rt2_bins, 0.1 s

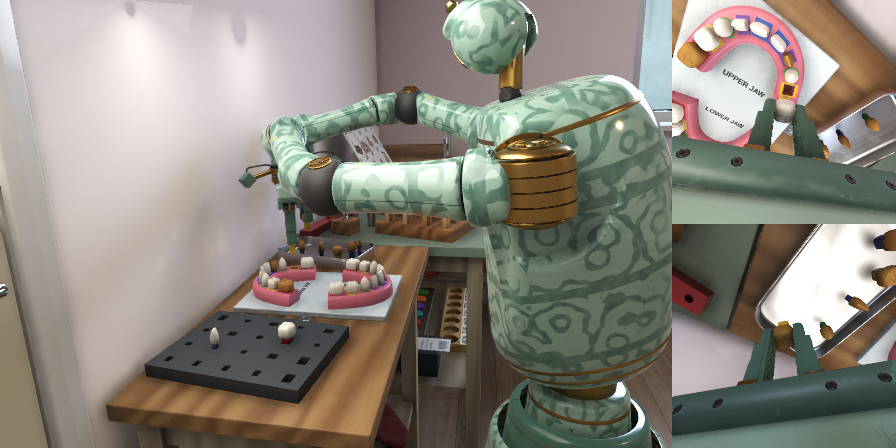R 608 -307 96, 0 0 -100, -62 78 0, 21. L 571 -79 109, -1 0 -100, 36 -93 -1, 21. Base. Camera 191 987 432, 25 -93 -26, -97 -24 -5

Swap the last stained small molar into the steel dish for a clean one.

0 128 128 128 128 128 128 254 128 127 127 128 128 128 254 128 128 128
